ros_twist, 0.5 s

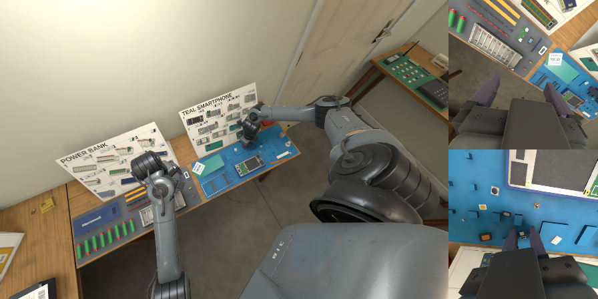R 355 -462 12, 0 0 -100, 11 99 0, 27. L 462 -30 241, 0 0 -100, 0 -100 0, 94. Base. Head -52 66. Camera 197 -47 901, 25 -32 -91, -79 -62 0

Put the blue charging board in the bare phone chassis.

right_twist: {linear: {x: -0.008, y: 0.001, z: 0.028}, angular: {x: 0.00, y: 0.00, z: 0.07}}
right_gripper: {position: 0.024}
left_twist: {linear: {x: 0.000, y: 0.000, z: 0.000}, angular: {x: 0.00, y: 0.00, z: 0.00}}
left_gripper: {position: 0.094}
cmd_vel: {linear: {x: 0.000, y: 0.000}, angular: {z: 0.000}}
head: {pan: 0.00, tilt: 0.00}
